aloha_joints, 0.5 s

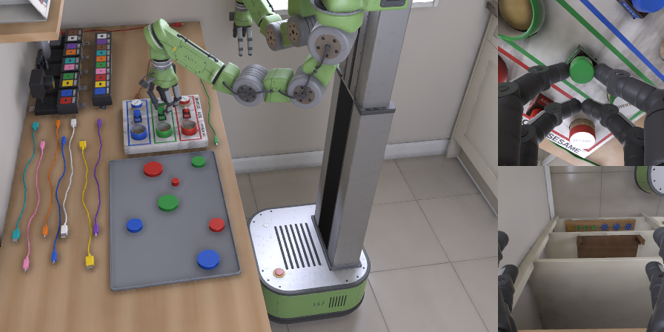R joints 73 -30 75 64 126 140 -37, 188 -543 -4, 0 0 -100, 0 100 0, 126, tips 18 -74 147, 18 74 147, -18 74 147, -18 -74 147. L joints -30 17 46 53 68 -158 -133, 520 -53 68, 0 0 -100, 63 -78 -1, 19, tips 18 18 146, 18 -17 146, -18 -7 143, -18 8 143. Torso joints 715. Base. Camera 551 1483 1157, -15 -74 -66, -98 17 3
[-0.517, 0.298, 0.811, 0.918, 1.195, -2.753, -2.318, 0.15, 0.018, 0.018, 0.146, 0.018, -0.017, 0.146, -0.018, -0.007, 0.143, -0.018, 0.008, 0.143, 1.271, -0.525, 1.309, 1.120, 2.196, 2.449, -0.646, 1.00, 0.018, -0.074, 0.147, 0.018, 0.074, 0.147, -0.018, 0.074, 0.147, -0.018, -0.074, 0.147, 0.715, 0.000, 0.000, 0.000]

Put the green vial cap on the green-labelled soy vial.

[-0.513, 0.309, 0.915, 0.725, 1.019, -2.544, -1.740, 0.26, 0.018, 0.025, 0.147, 0.018, -0.024, 0.146, -0.018, -0.021, 0.146, -0.018, 0.022, 0.146, 1.272, -0.514, 1.281, 1.138, 2.193, 2.452, -0.649, 1.00, 0.018, -0.074, 0.147, 0.018, 0.074, 0.147, -0.018, 0.074, 0.147, -0.018, -0.074, 0.147, 0.718, 0.000, 0.000, 0.000]
